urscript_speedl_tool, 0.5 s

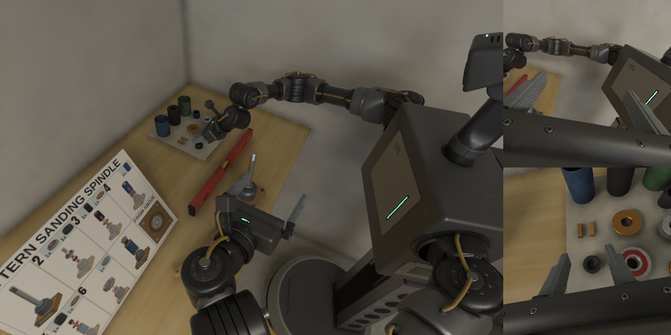R -118 756 793, -66 71 24, 34 0 94, 50. L 91 429 317, 50 7 86, 86 -14 -49, 110. Camera 829, 9 75 65, 99 -11 0

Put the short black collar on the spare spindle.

speedl(in_tool([-0.046, 0.002, 0.046, 0.01, 0.01, -0.01]), a=5) # right
rq_move(139) # right
speedl(in_tool([0.001, -0.001, -0.001, 0.00, 0.00, 0.00]), a=5) # left
rq_move(0) # left
